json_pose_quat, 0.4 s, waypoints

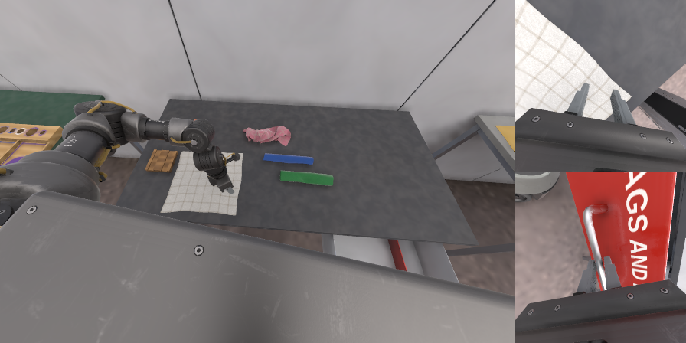R -32 -543 685, 76 12 -64, 63 9 77, 16. L 386 192 872, 2 -17 -99, -78 -61 9, 40. Base. Head 12 60. Camera 115 14 1524, 49 10 -87, 21 -98 0
{"right": {"position": [-0.032, -0.543, 0.685], "rotation": [0.277, 0.590, 0.685, 0.325], "gripper": 0.016}, "left": {"position": [0.386, 0.192, 0.872], "rotation": [0.073, 0.897, -0.433, 0.047], "gripper": 0.040}, "base": [0.000, 0.000, 0.000], "head": [0.210, 1.048]}

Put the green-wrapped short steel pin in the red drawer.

{"right": {"position": [-0.032, -0.545, 0.684], "rotation": [0.278, 0.593, 0.684, 0.320], "gripper": 0.034}}
